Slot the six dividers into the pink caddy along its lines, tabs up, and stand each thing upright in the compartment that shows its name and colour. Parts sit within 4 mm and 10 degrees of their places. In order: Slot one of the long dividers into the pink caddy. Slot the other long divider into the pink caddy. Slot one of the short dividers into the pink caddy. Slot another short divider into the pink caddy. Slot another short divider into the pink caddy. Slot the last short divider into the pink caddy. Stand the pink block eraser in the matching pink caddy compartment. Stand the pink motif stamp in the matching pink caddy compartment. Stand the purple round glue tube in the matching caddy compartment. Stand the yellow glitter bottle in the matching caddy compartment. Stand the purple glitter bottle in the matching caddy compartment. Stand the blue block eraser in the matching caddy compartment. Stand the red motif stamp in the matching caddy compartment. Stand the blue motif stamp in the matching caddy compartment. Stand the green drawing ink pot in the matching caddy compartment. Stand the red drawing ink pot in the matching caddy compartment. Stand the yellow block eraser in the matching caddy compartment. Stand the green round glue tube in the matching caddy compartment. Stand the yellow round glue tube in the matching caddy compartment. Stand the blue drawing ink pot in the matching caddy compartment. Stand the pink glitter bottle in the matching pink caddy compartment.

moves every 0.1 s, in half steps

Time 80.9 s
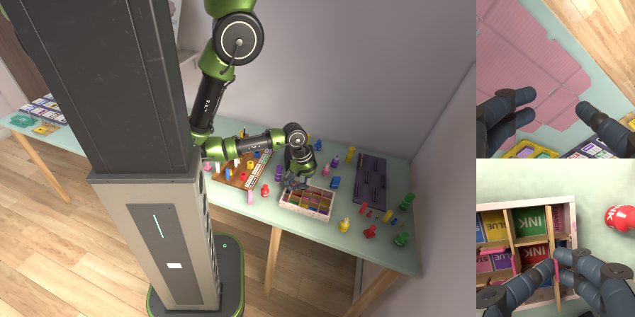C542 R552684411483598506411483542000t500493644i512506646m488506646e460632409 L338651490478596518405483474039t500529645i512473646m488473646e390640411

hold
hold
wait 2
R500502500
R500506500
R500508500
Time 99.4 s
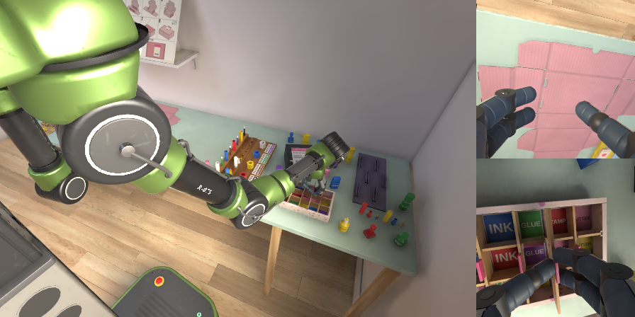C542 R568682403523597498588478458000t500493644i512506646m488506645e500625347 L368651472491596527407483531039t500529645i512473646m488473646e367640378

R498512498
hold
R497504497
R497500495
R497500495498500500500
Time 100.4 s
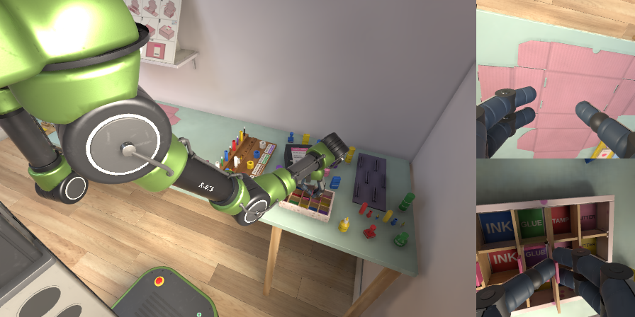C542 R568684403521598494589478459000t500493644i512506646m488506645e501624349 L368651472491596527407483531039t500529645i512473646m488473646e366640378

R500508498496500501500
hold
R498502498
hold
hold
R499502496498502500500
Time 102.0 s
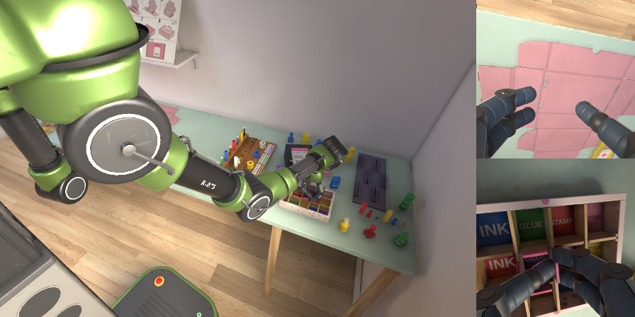C542 R568688403520598492589479459000t500493644i512506646m488506645e503622350 L368651472491596527407483531039t500529645i512473646m488473646e366640378

hold
Rt500514494i500486493m500487494
Rt500501500i500499500m500499500
Rt500499500i500501500m500501500
Rt500498500i500503500m500503500
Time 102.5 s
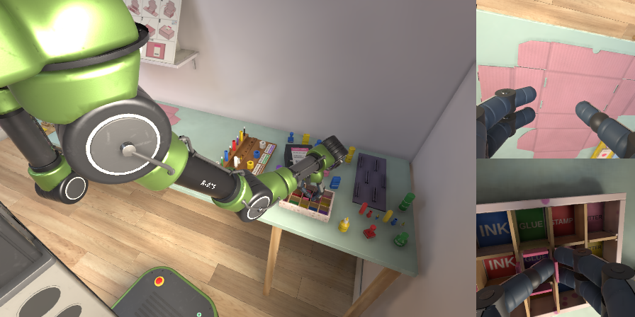C542 R568688403520598492589479459000t500490645i512508646m488508646e503622350 L368651472491596527407483531039t500529645i512473646m488473646e366640378

Rt500497499i500503499m500504499
Rt500497499i500503499
Ri500502500
Rt500497500
hold
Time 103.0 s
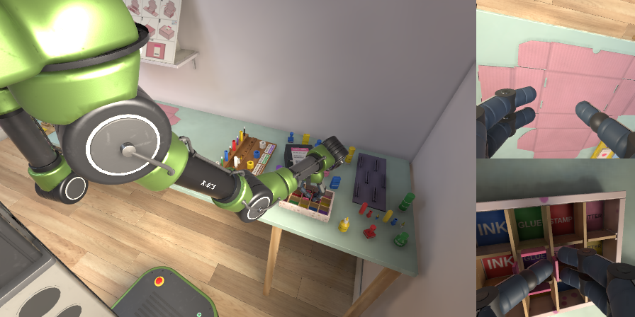C542 R568689403520598492589479459006t500488643i512511646m488511645e503622350 L368651472491596527407483531039t500529645i512473646m488473646e366640378

Rt500497501
hold
Rt500497501
hold
hold
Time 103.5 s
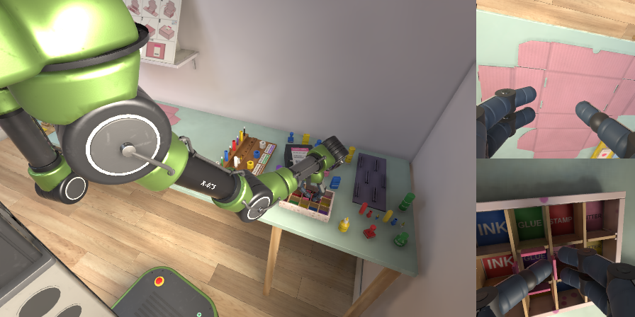C542 R569688403520598492589479459006t500488643i512511646m488511645e503622350 L368651472491596527407483531039t500529645i512473646m488473646e367640378

Rt500497501
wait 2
R496476501
R498452502502498498500t500491502i500506500m500506501
R508438517508486488500t500488502i500510500m500510501
R519440529514470480500t500492501i500510501
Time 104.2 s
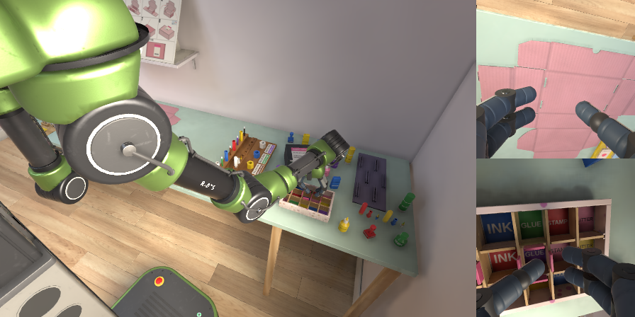C542 R569682405523597495590477462022t500478645i512517646m488517646e502623350 L368651472491596527407483531039t500529645i512473646m488473646e366640378

R522450544518450471500t500497500
R520458551519434467500m500503500
R512466555516422463500
R503470551512418462500i500501500
R494476546504416462500
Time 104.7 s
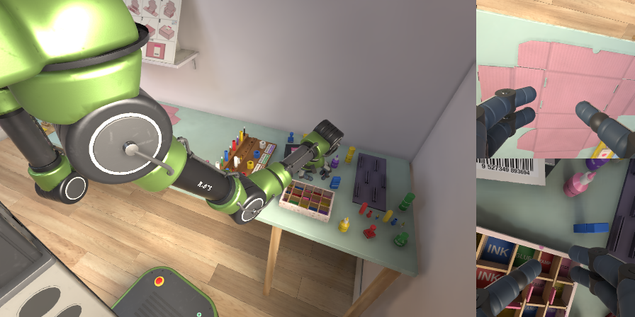C542 R573674416541588523590457504027t500477645i512521647m488522646e499624350 L368651472491596527407483531039t500529645i512473646m488473646e366640378

R485478540498416464500
R477482536492416463500
R469486527486416464500
R464490523480416466500
R458492516474416467500
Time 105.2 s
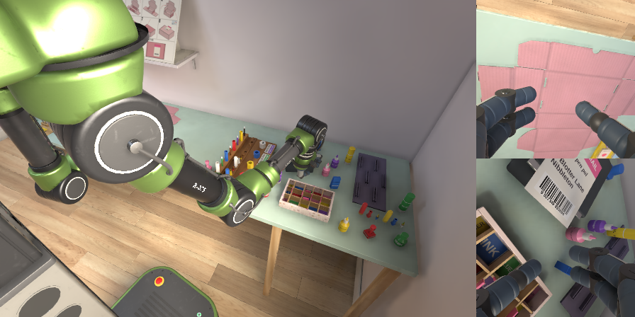C542 R568671423543580542557440556027t500477645i512522647m488522646e493627350 L368651472491596527407483531039t500529645i512473646m488473646e367640378

R453496509468418468500
R447496502466420469500
R439496495463420473500
R436496490460420476500
R429498483457420481500
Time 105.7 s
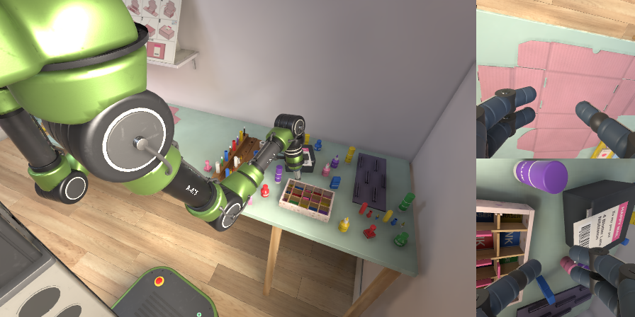C542 R556670423533584544502453588027t500477645i512522647m488522646e485631349 L368651472491596527407483531039t500529645i512473646m488473646e367640378

R423500478456420485500
R417502470455420492500
R412502465456420496500
R407506460455418502500
R402508457456418506500
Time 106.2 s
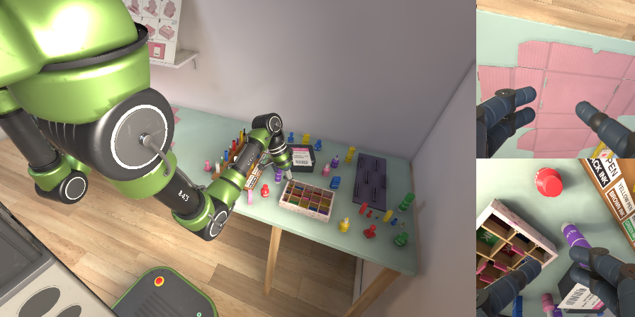C542 R538671417515594530448482584027t500477645i512522647m488522646e476635345 L368651472491596527407483531039t500529645i512473646m488473646e367640378

R401510451458418512500
R400510447458420516500
R405510450463422517500
R414510456469422515500
R428512471479422509500
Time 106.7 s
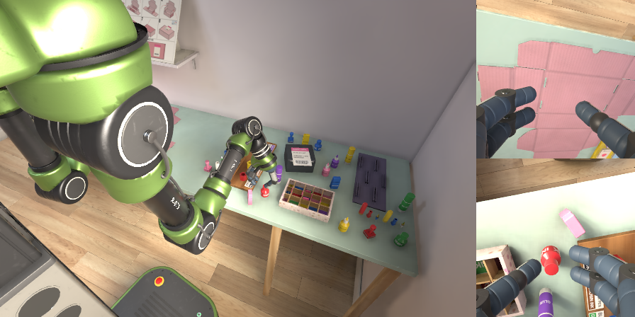C542 R518673407495600506411493545027t500477645i512522647m488522646e468638337 L368651472491596527407483531039t500529645i512473646m488473646e367640378

R441516485489420505500
R454528494496426501500
R465534498500436498500
R478528501502458498500
R488516501
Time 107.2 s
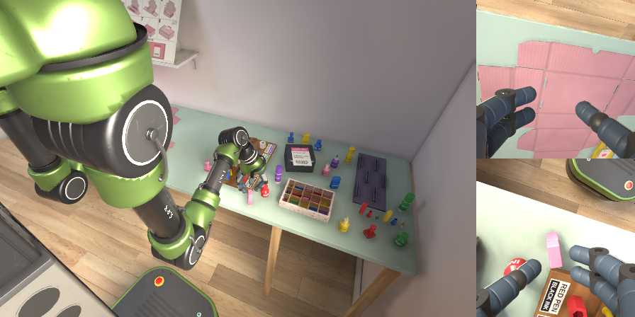C542 R510679406494600500400494501027t500477645i512522647m488522646e463640329 L368651472491596527407483531039t500529645i512473646m488473646e367640378

hold
hold
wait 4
R501500496
hold
hold
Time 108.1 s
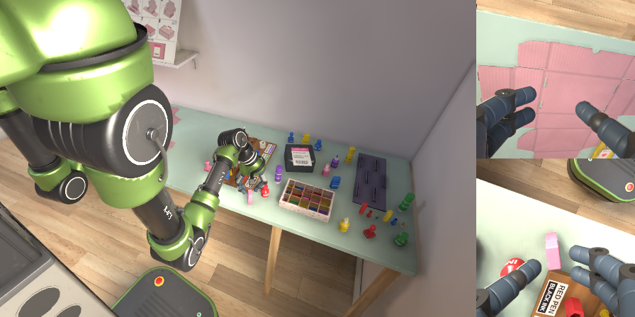C542 R509680406494600500400494500027t500477645i512522647m488522646e462640328 L368651472491596527407483531039t500529645i512473646m488473646e367640378

hold
R502516498
R503530495500498500500t500504500i500495500m500497500
R501528496m500496500
R502516498t500504500i500495500m500496500
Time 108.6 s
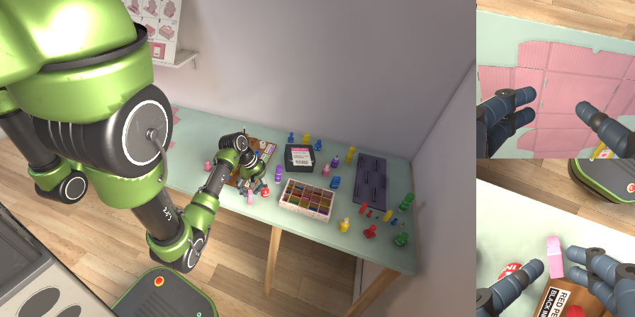C542 R510683405494600500400494499021t500480645i512518647m488519646e462640327 L368651472491596527407483531039t500529645i512473646m488473646e367640378

Rt500504500i500494499m500496500
Rt500504500m500496500
Rt500504500i500497500m500496500
Rt500502499i500498499m500498499
Rt500511495i500491497m500492497
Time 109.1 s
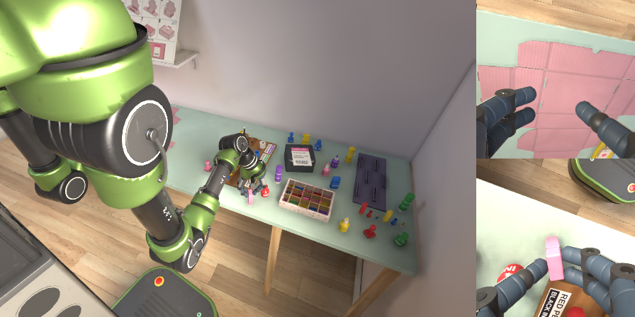C542 R510684405494600500400494499013t500484645i512514646m488515646e462640327 L368651472491596527407483531039t500529645i512473646m488473646e367640378

R500496498t500519490i500484493m500486494
R500484498t500520490i500484493m500485494
R500468498i500484493m500485494
R500458498i500483493m500484494
R500458498m500484493
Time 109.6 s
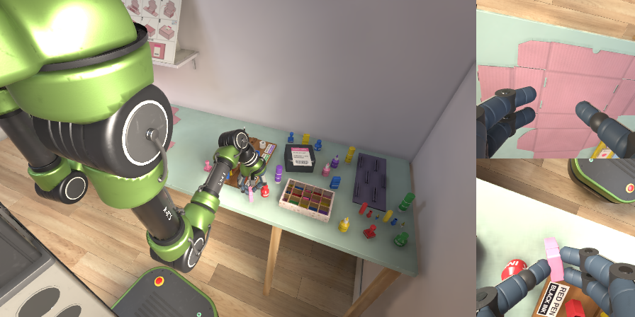C542 R510679405494600500400494499008t500487643i512512646m488513645e462640327 L368651472491596527407483531039t500529645i512473646m488473646e367640378

R500468498
hold
hold
hold
hold
R512476497500506502500t500517493m500485494
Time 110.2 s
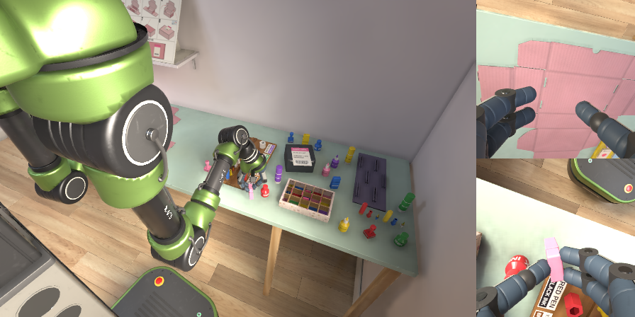C542 R510676405494600500400494499008t500487643i512512646m488513645e462640328 L368651472491596527407483531039t500529645i512473646m488473646e367640378

R530454497500514502500
R563444496501528504500
R588450492501540506500
R598466490501544506500t500516493i500485493m500487494
R594480491501540506500t500515494i500486494m500487495
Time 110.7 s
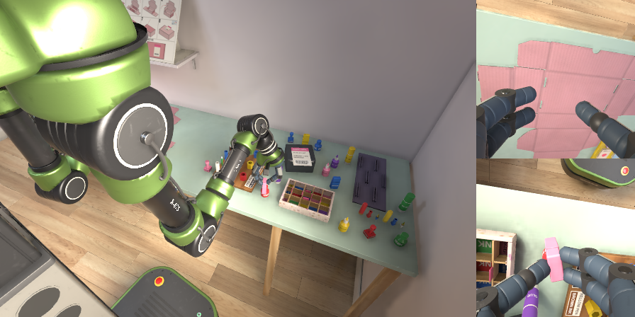C542 R525667404491600503403490522008t500487644i512512646m488513645e469638336 L368651472491596527407483531039t500529645i512473646m488473646e367640378

R596492490501540506500t500514494m500488495
R601502491501542506500
R590518492501538506500i500487494
R570530492501530504500
R542526495t500513494m500489495
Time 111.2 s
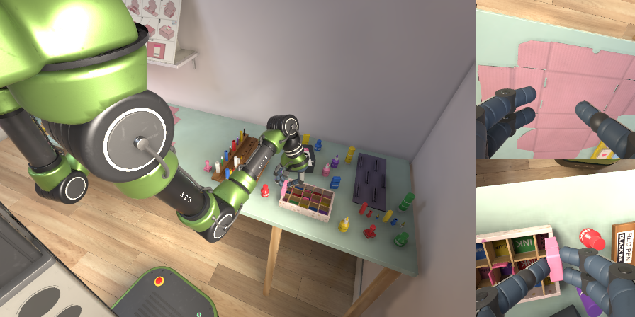C542 R543670403487599506412486546008t500487644i512512646m488513645e480634344 L368651472491596527407483531039t500529645i512473646m488473646e366640378

R520514496
hold
hold
hold
hold
R498500498499502496500
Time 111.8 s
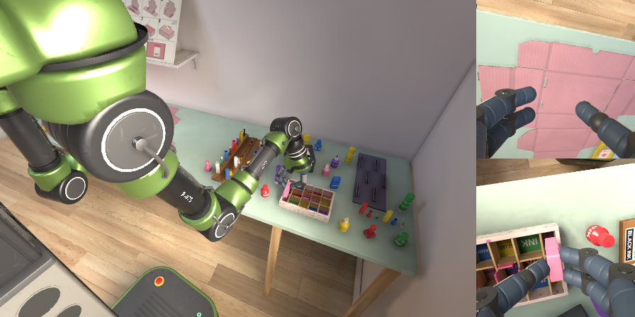C542 R544671403488599506413486547009t500487644i512512646m488513645e481634344 L368651472491596527407483531039t500529645i512473646m488473646e367640378

R497500497498504492500
R497512497
R498524498
R498538498
R500544498t500514494i500486494m500488495
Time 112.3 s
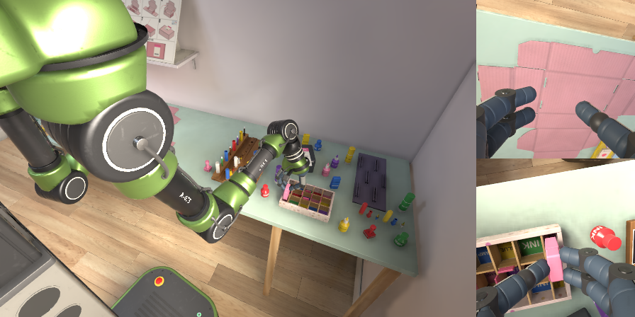C542 R544675403491599506413489549009t500487644i512512646m488513645e479634343 L368651472491596527407483531039t500529645i512473646m488473646e366640378

R500540498
R500532498
R498522498
R498514498
hold
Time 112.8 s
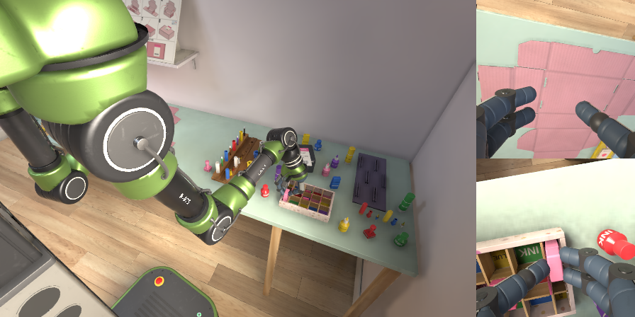C542 R544681403491599506413489549008t500487644i512512646m488513645e479635342 L368651472491596527407483531039t500529645i512473646m488473646e366640378

R500502498
hold
hold
hold
Rt500507497i500493497m500494498
Rt500499500i500499500m500499500
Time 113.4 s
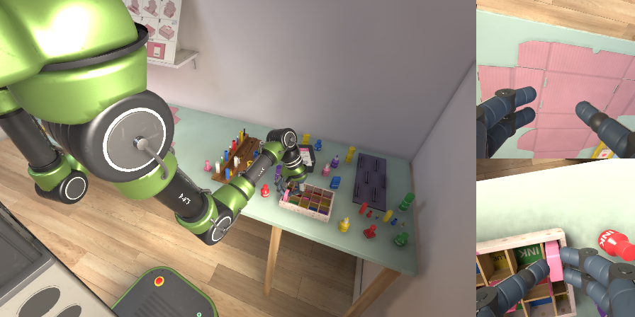C542 R544682403491599506413489549009t500486644i512512646m488513646e479635342 L368651472491596527407483531039t500529645i512473646m488473646e366640378

Rt500499500i500501500m500501500
Rt500499500i500502500m500502500
hold
hold
hold
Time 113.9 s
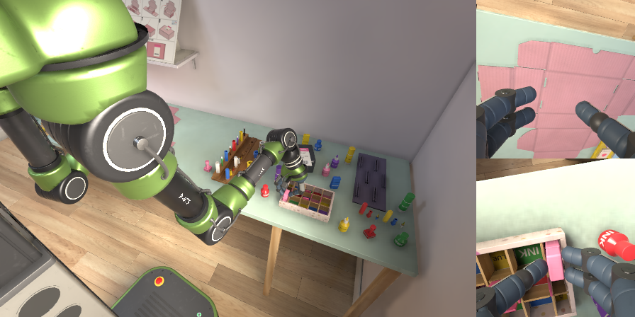C542 R544682403491599506413489549014t500484644i512514646m488516646e479635342 L368651472491596527407483531039t500529645i512473646m488473646e366640378

hold
hold
R498478498
R492456502500496500500t500496500i500504500m500504500
R469440517500484500500t500494500i500506500m500505500
R442438536500470500500t500494501
